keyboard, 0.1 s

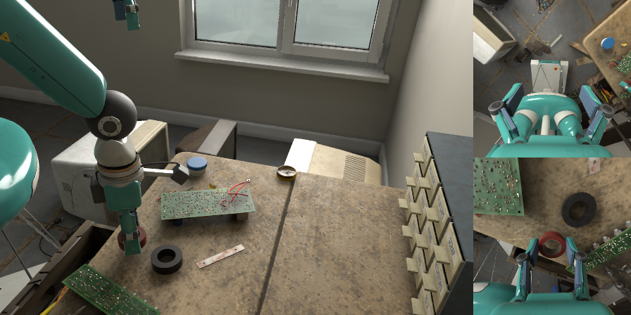R -172 477 490, 1 100 0, 25 0 -97, 48. L -254 223 927, 0 100 0, 49 0 -87, 96. Camera 512, 1 54 84, 100 -2 0

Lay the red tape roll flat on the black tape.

R> d11 r16 s5 x3
